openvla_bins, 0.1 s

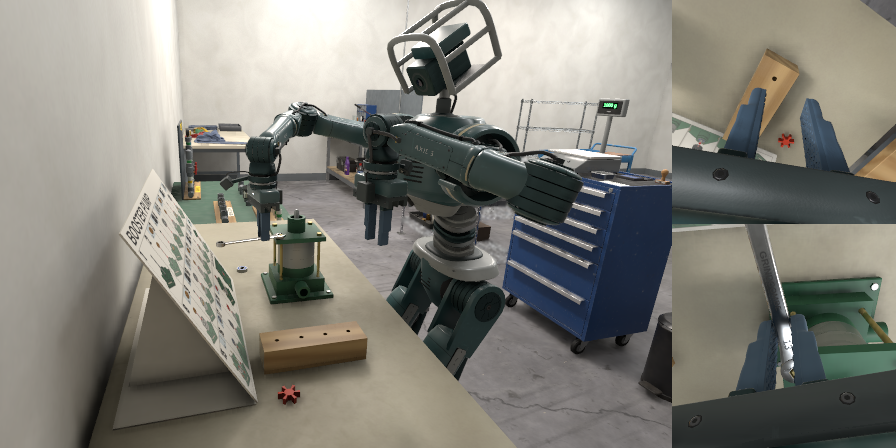R -179 26 1059, -3 95 30, -45 -28 85, 13. L 82 25 858, -4 95 30, 55 27 -79, 31. Base. Camera 523, 4 -96 -29

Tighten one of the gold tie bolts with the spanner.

127 128 131 128 143 133 1 128 128 128 128 128 128 71 128 128 128
